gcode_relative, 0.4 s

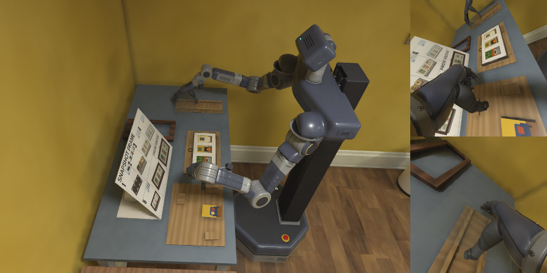R 574 -380 838, 1 6 -100, 100 0 1, 96, tips 16 -18 119, 21 111 121, 4 110 122, -13 109 121, -28 104 102. L 474 242 903, 0 0 -100, -36 93 -1, 39, tips 15 -10 125, 15 -84 126, 6 -44 74, -10 -41 66, -22 -39 59. Base. Camera 480 993 1951, -2 -70 -72, -100 -2 4

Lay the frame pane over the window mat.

T1 G91 G1 X-6.4 Y6.4 Z4.8
T1 M100 (thumb) -1.3 0.7 0.1
T1 M100 (ring) 0.9 -0.8 0.2
